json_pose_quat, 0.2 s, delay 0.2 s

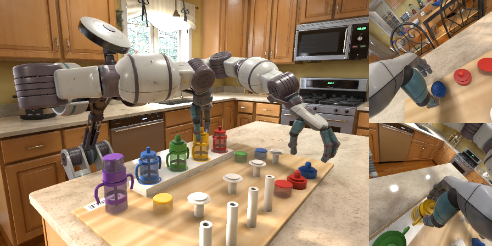R 654 52 139, 0 1 -100, -41 91 0, 54, tips 22 20 153, 34 93 155, 9 95 154. L 997 218 95, 0 0 -100, -100 0 0, 80, tips 21 -8 153, 33 -108 154, 9 -109 154. Base. Camera 1218 -667 373, -65 73 -21, 74 67 0
{"right": {"position": [0.654, 0.052, 0.139], "rotation": [0.002, -0.211, 0.977, 0.002], "gripper": 0.054, "thumb": [0.022, 0.020, 0.153], "index": [0.034, 0.093, 0.155], "middle": [0.009, 0.095, 0.154]}, "left": {"position": [0.997, 0.218, 0.095], "rotation": [0.001, 0.705, -0.709, 0.001], "gripper": 0.080, "thumb": [0.021, -0.008, 0.153], "index": [0.033, -0.108, 0.154], "middle": [0.009, -0.109, 0.154]}, "base": [0.000, 0.000, 0.000]}

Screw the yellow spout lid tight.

{"right": {"position": [0.654, 0.052, 0.134], "rotation": [0.002, -0.128, 0.992, 0.002], "gripper": 0.034, "thumb": [0.025, 0.057, 0.144], "index": [0.032, 0.075, 0.150], "middle": [0.009, 0.077, 0.149]}}
